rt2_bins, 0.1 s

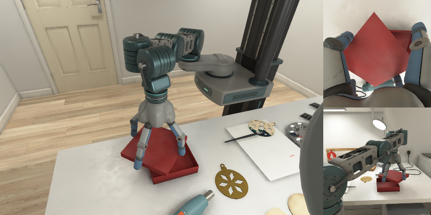R 509 389 856, 3 4 -100, -73 69 0, 151, tips 0 -84 157, 108 0 150, 0 86 158, -108 0 150. Camera 604 783 1287, -22 -77 -59, -96 28 -1

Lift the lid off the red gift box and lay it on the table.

0 145 126 128 128 128 142 38 128 128 128 128 128 128 128 128 128 128 128 128
